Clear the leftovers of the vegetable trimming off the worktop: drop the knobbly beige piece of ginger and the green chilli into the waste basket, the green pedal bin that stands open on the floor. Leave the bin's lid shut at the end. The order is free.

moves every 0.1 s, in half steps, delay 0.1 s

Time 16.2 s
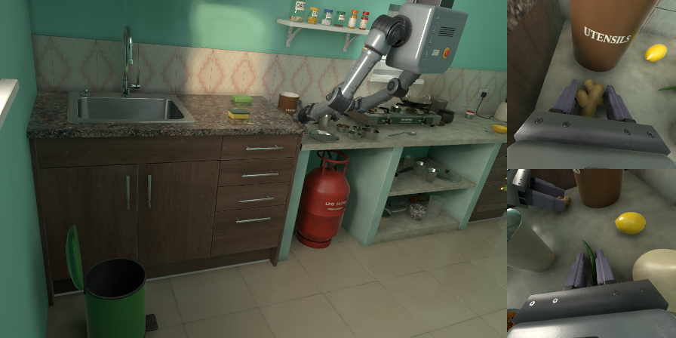C525 R626671824420557481477500597017e715595780 L582671798473557577594500533051e613599676

R500500500500500500496
hold
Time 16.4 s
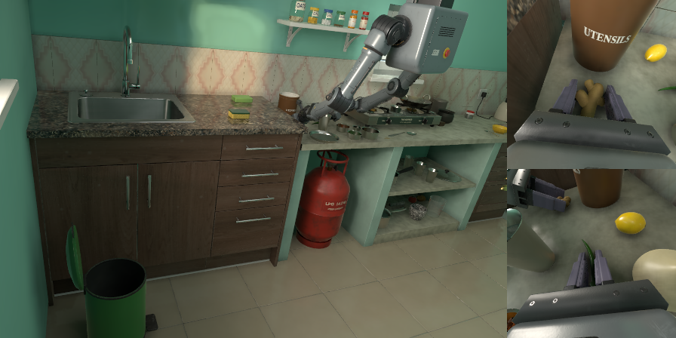C525 R626671824420557481477500597013e715595780 L582671798473557577594500533051e613599676

R500500500500500500497
hold
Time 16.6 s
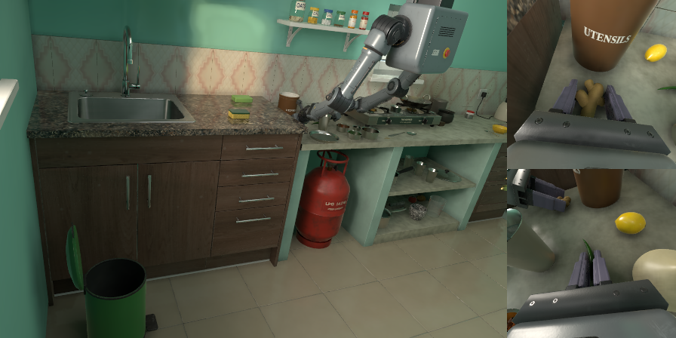C525 R626671824420557481477500597012e715595780 L582671798473557577594500533051e613599676

R500500500500500500497
hold
R502486502 L502490498
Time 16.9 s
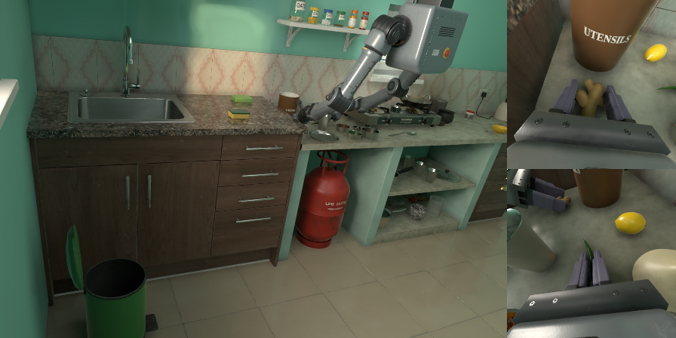C525 R626671824420557481477500597012e715595780 L582671798473557577594500533051e613599676

R509458503 L503466493
R513436508504502497500 L504448485
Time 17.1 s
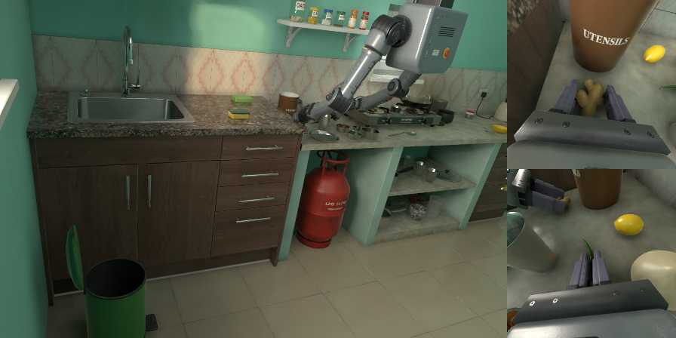C525 R627667825420557482477500597012e715596777 L582668798473557577594500533051e612599674

R511428516509508492500 L507440479498498498500
R504430524514512488500 L510438472495496497500
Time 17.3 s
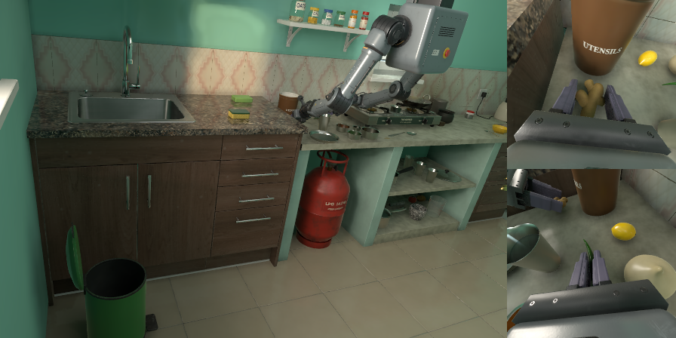C525 R628659826421560486480497598012e716598771 L583661795473558577594500534051e611598669

R501438530520516485500 L512438464493494495500
R498442535524518484500 L515438455491490493500e500494449
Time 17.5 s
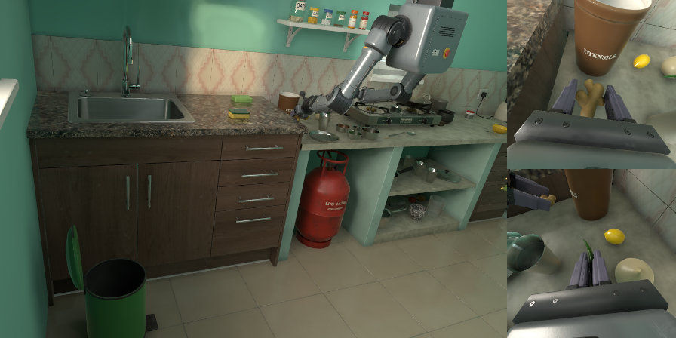C525 R629652830425566495486491599012e716600766 L584654791472561574593499536051e610597663

R499444531524520484500 L518438450490490491500e504494451
R503438530524522488500 L516436453493490493500
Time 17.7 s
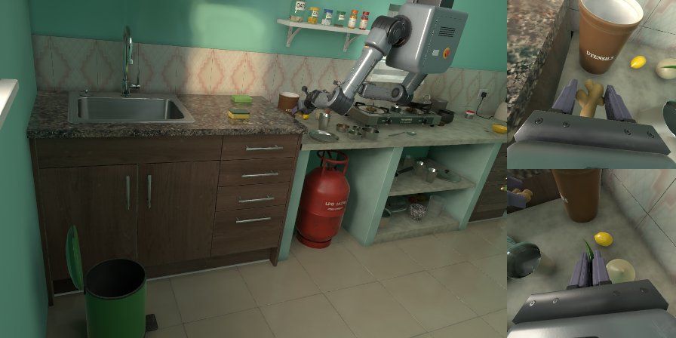C525 R629645833429570507492483598012e717601761 L586647786471564571592497540051e610597657

R504428522523526492500 L509434454495492495500
R508418509520528501500 L503432457
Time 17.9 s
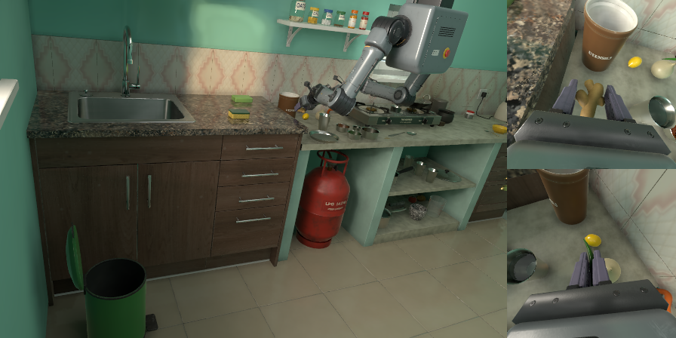C525 R629635836433571523503472596012e719602756 L587637779470566569590496543051e609595652

R513414494516528510500e545512454 L495428460502498502500e491480455
R520412485513528516500e549510453 L490426463507500505500e490478453
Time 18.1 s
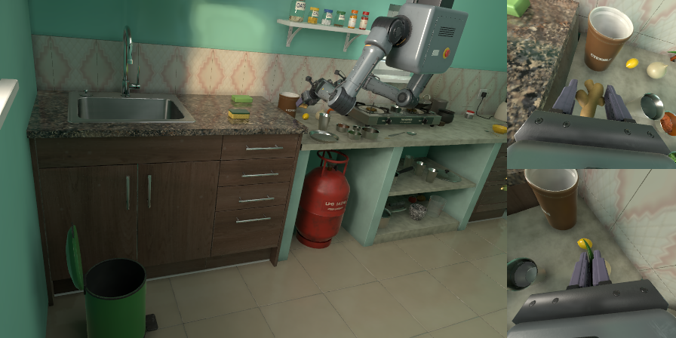C525 R630628835433568531512468594012e723603751 L587631776469566569590497544051e608593647

R523412480511526520500e548506449 L488426465509502507500e484472452
R517430481509520517500e538504461 L488438474509502507500e484474462
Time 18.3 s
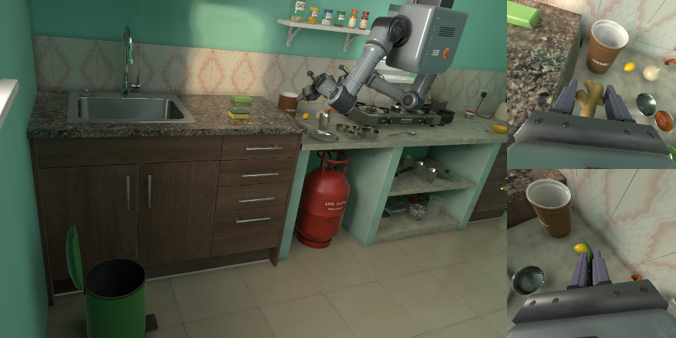C525 R634616832432560542526465590012e729604745 L585621771468562572590498543051e606590642

R507466491504510510500 L492468489e491486481
R502492502 L498492500e497498496
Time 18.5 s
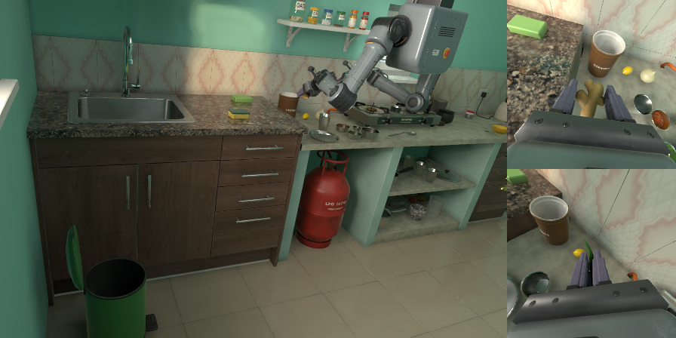C525 R634614831432558545529465589012e731604743 L585619770468561573591498542051e605588640

hold
hold
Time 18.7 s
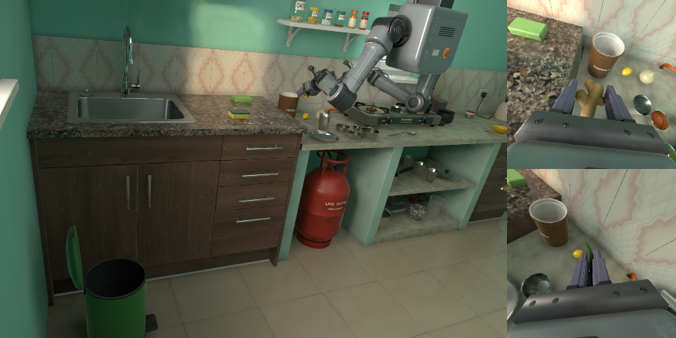C525 R634613832432558545529465589012e731604743 L585619770468560573591498542051e605588640

hold
hold
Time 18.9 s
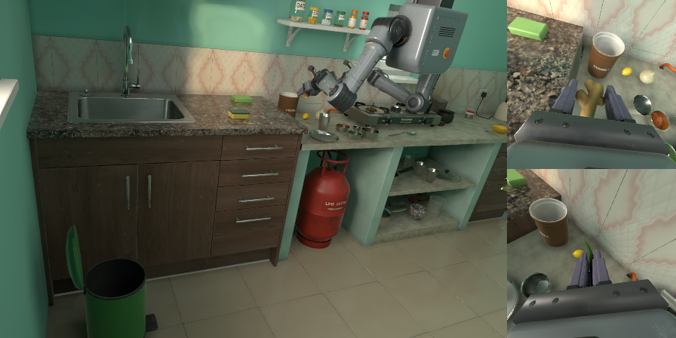C525 R634614832432558545529465589012e731604743 L585619770468560573591498542051e605588640

L498502500
hold
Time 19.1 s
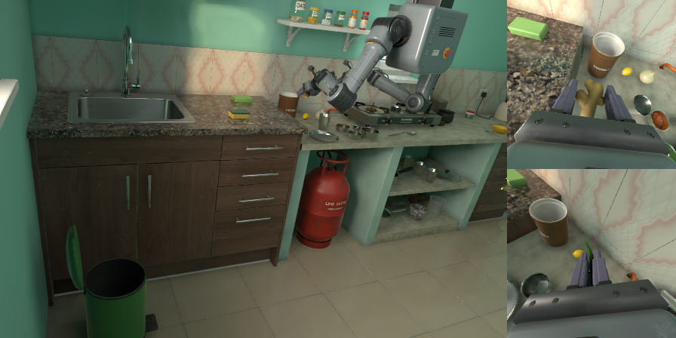C525 R634614832432558545529465589012e731604743 L584619770468560573591498542051e605588640

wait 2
B500501500
B501504501
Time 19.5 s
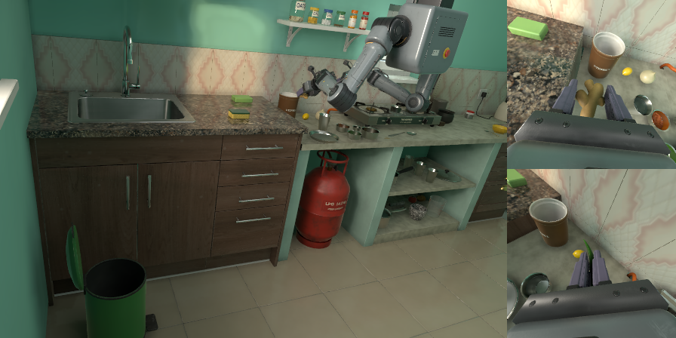C525 R634614832432558545529465589012e731604743 L584619770468560573591498542051e605588640

B503508504
B504513506
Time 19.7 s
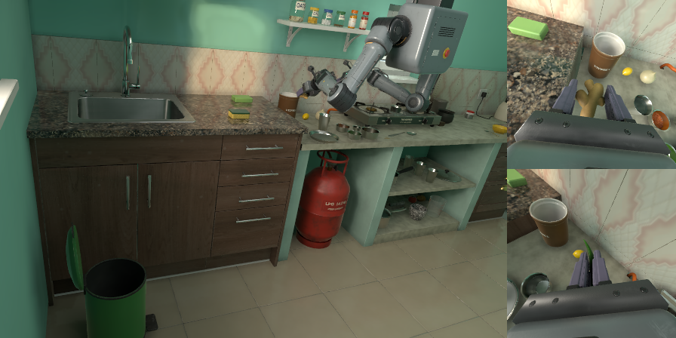C525 R633614831432558544529465589012e729604743 L583619769467560573590498543051e604588639

B505518508
B507523510
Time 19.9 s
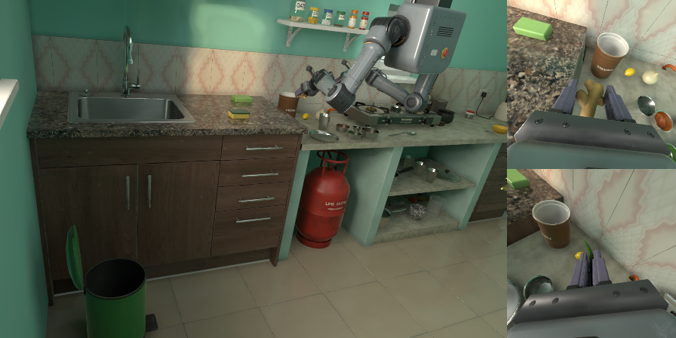C525 R628614830431558544528465590012e725604741 L579619767467560572590498544051e601588636

B509527511
B510530513
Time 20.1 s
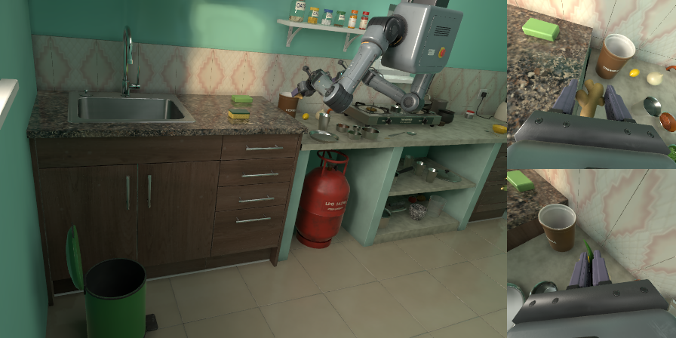C525 R621614826430558543526465590012e718604740 L573619763465560572589498545051e596588632

B511534515
B512539517
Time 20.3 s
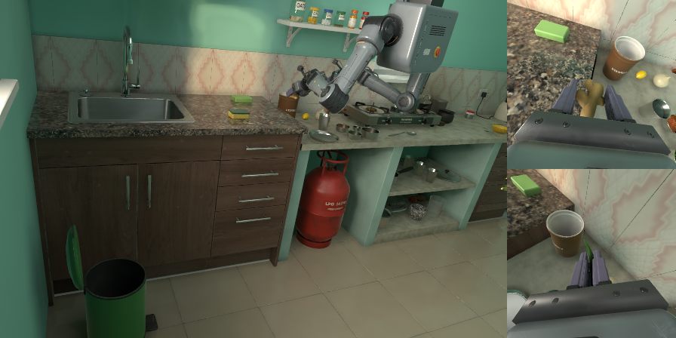C525 R611614822429558541524465591012e710604737 L565619758464560571588498547051e590588627

B513543519
B514546520
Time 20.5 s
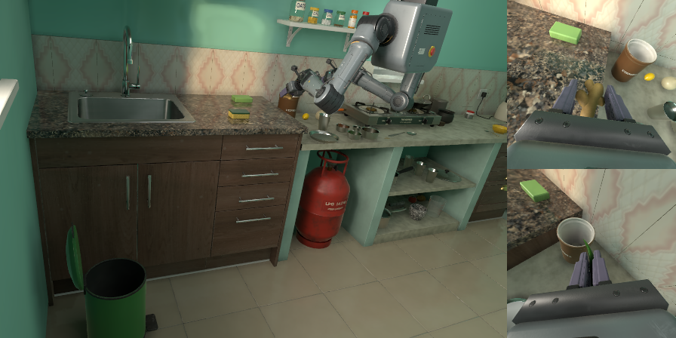C525 R599614816428558539522465591012e700604734 L555619751462560570587498549051e583588620

B515549521
B516552523
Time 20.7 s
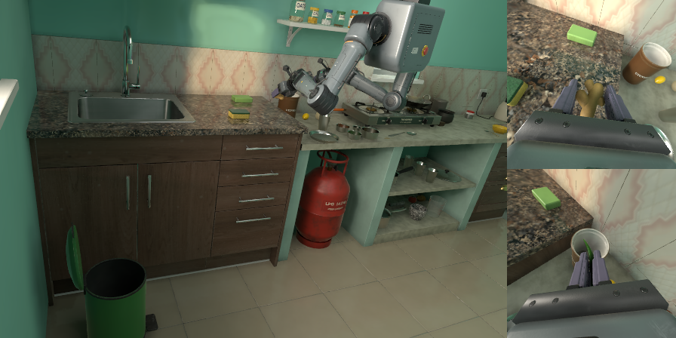C525 R585614809427558537519465592012e688604730 L543619742460560569585498552051e576588613

B517555525
B518558526
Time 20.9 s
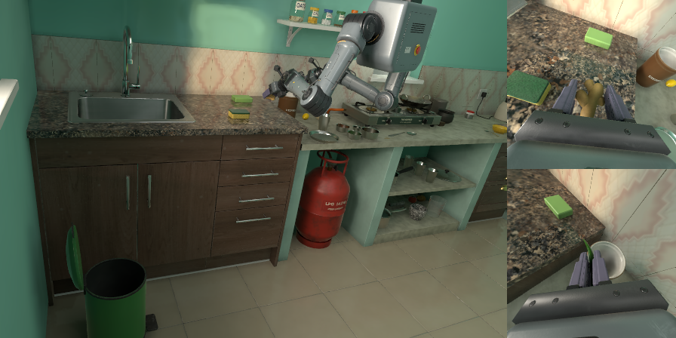C525 R570614800426558534516465592012e675604725 L530619732457560567583498555051e567588603

B519561526
B519563527
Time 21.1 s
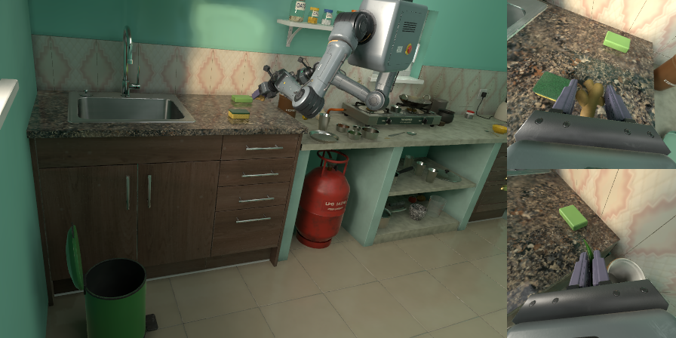C525 R553614790425558531512465593012e661604719 L516619720455560565581498559051e558588593

B519565528
B520566529
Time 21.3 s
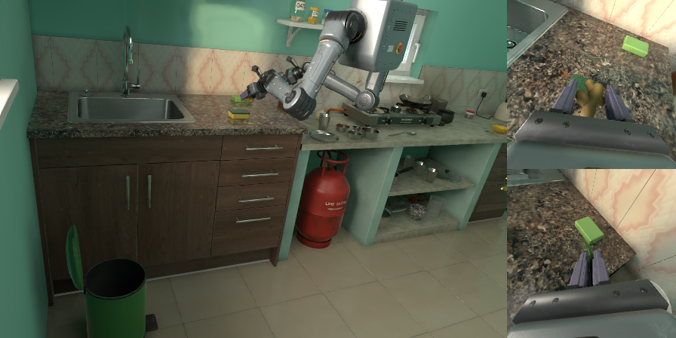C525 R536613778423558528508465593012e646604712 L501619707452560563578498562051e549588581

B520568530
B520569530
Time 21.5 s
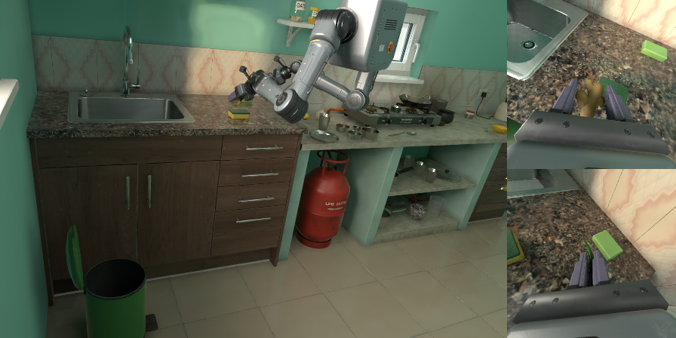C525 R518614765422558524504465594012e631604704 L487619692449560561576498565051e540588569

B521569530
L500500498 B521570531
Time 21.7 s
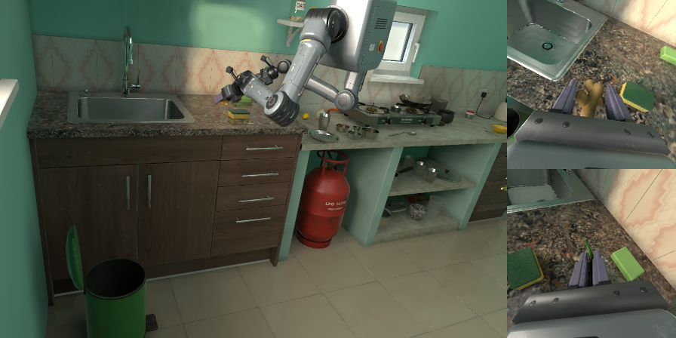C525 R500614750421558521499465594012e616604695 L473619676446560559572498569051e532588556

B521570531
B521570530
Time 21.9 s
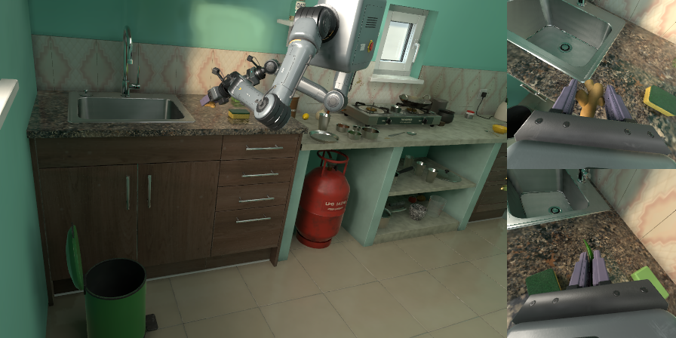C525 R483613735420558517495465594012e601604685 L459619659443560556569498572051e524588542

B521569530
R500500500 B520568530
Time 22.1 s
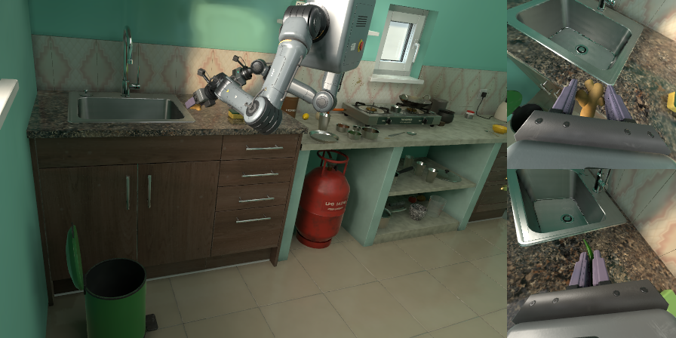C525 R466614719419558513490465593012e587604674 L446619642441560553566498576051e516588528

B520567530
B520566529
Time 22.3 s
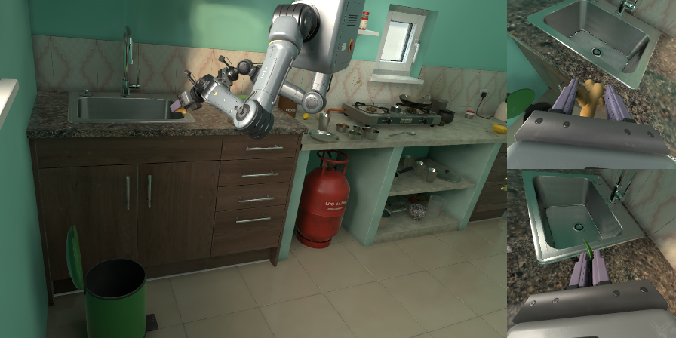C525 R451613702419558509486465593012e574604663 L434619624438560550562498579051e510588514

B520564528
B519562527
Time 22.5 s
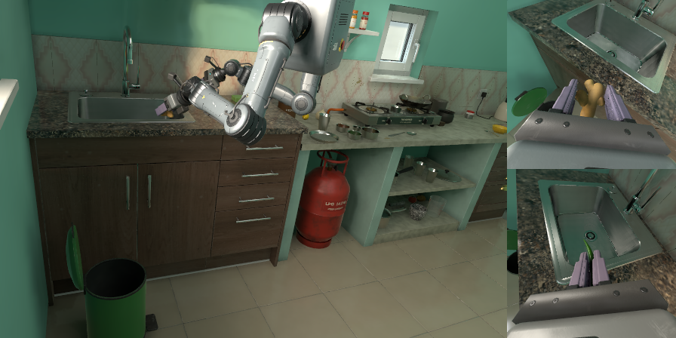C525 R437614685419558506482465592012e562604653 L424619607436560548558498581051e504588500

B518560526
B517557525
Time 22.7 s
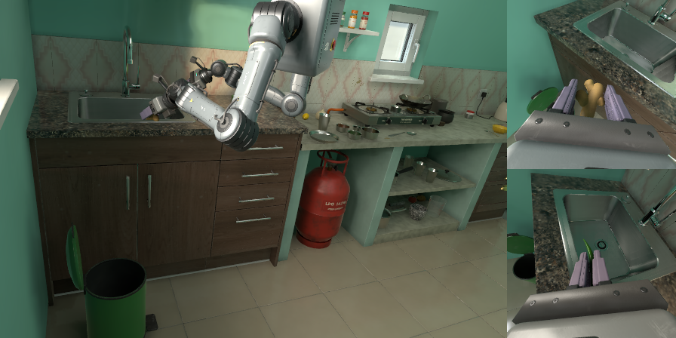C525 R424614669418558502478465591012e551604642 L414619590434560545555498584051e500588487

B517555524
B516552522
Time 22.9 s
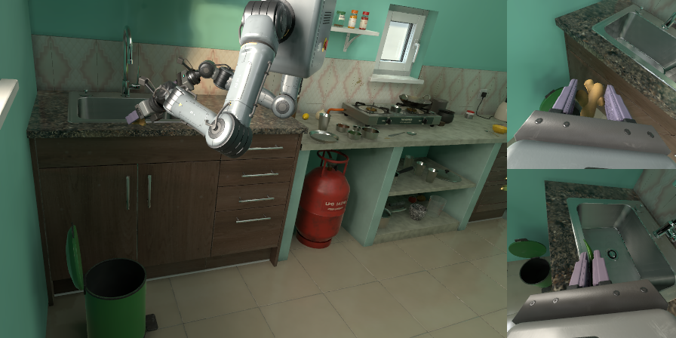C525 R411614650418558498474465590012e541604632 L405619571432560542551498586051e496588475

B515548521
B514545520
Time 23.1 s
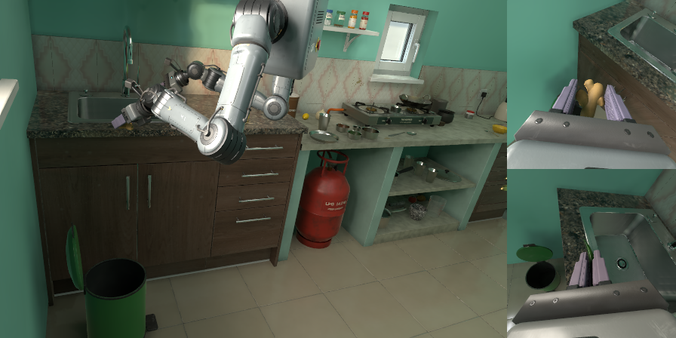C525 R402614636418558496471465589012e533604622 L399619557431560539548498588051e493588464

B513541518
B511537516
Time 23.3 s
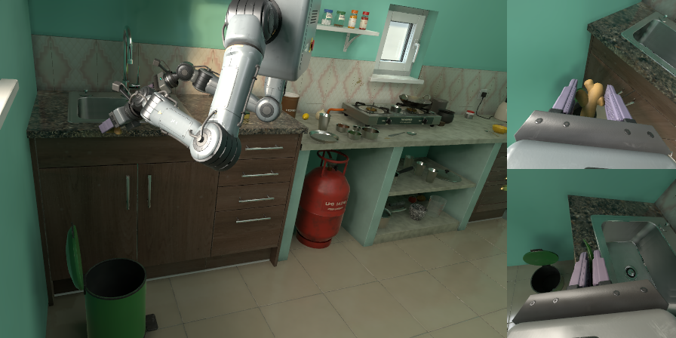C525 R397614627419558494469465588012e526604614 L395619548430560538546498589051e491588455

B510533515
B509530513
